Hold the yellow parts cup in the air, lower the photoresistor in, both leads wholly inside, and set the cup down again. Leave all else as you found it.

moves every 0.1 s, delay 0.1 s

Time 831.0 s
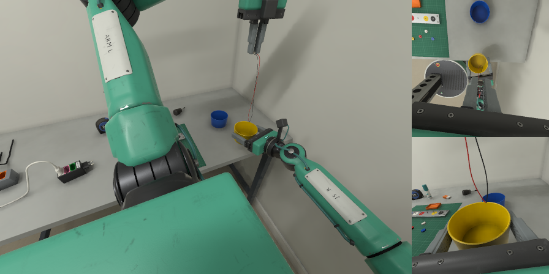C544 R537609370442517580581500559088e597598236 L539542378500600499596500526011e450509360

hold
hold
hold
hold
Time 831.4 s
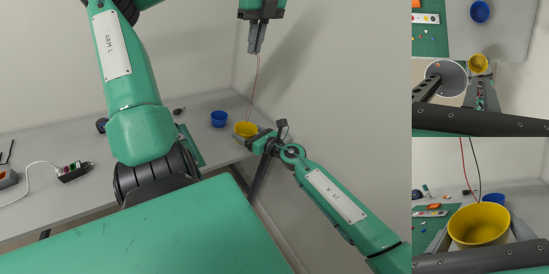C544 R537609370442517580581500559088e597598236 L539542378500600499596500526011e450509360

hold
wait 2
L495504495500492500500
L491510492500484500500
L491513492500481500500
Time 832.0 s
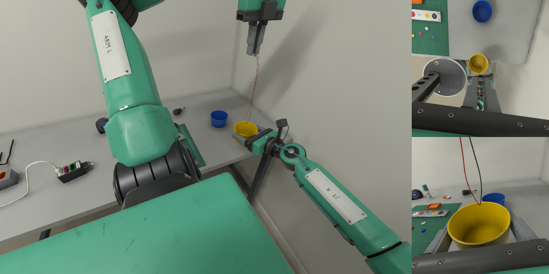C544 R537609370442517580581500559088e597598236 L537544377500600499593500537011e447510360

L494513494500481500500
L499513495500481500500
L502513495500481500500
L504514495500481500500e502493497
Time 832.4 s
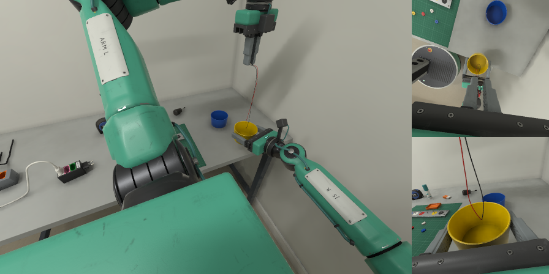C544 R537609370442517580581500559088e597598236 L537551375500600499576500565011e445510359

L504514495500482500500e503493497
L500516495500481500500e499497498
L493519496500481500500e493503498
L480523495500481500500e481509497
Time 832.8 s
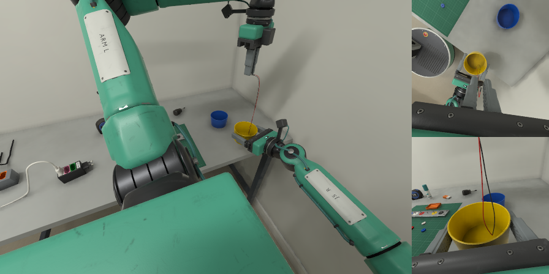C544 R537610370442517580581500559088e596599236 L536558374500600499558500581011e444509358

L470526494500481500500e472514494
L466528492500481500500e469514491
L468530490500481500500e472509487
L475532486501481500500
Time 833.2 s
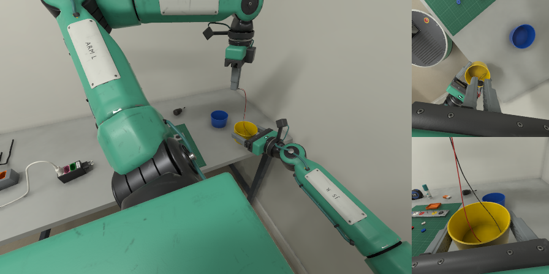C544 R537609370442517580581500559088e597598236 L524570371501600499533500594010e431514353

L482532482500481501500
L490532480500481501500
L497530481500481500500
L507528486500481500500
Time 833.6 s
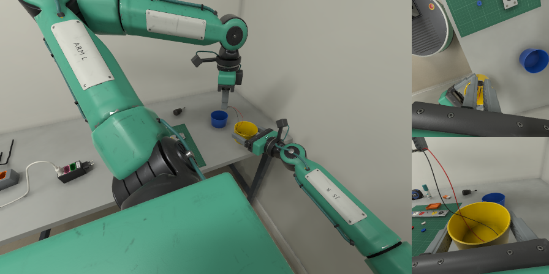C544 R537609370442517580581500559088e597599236 L519584364500600500505500600010e428512350

L516525492500482500500
L523525497500482499500e529497519
L526525501500481499500
L526524504500481499500
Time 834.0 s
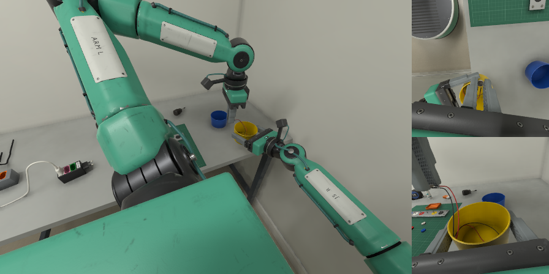C544 R537610370442517580581500559088e597599236 L527596362500600500478500597011e439511357

L526524506500481499500
L522523507501481499500
L516521508501481499500
L511519506500481499500
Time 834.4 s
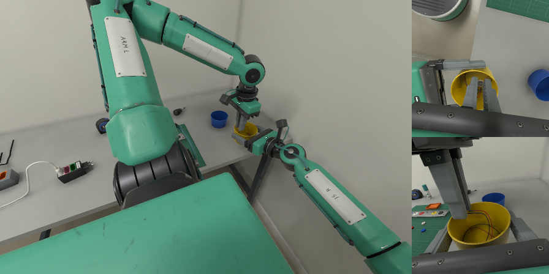C544 R537610370442517580581500559088e596599236 L537607365500600500451500587011e451513364

L507518504500481499500e518501506
L503516501500481500500
L501513500500481500500
L500511499501481500500
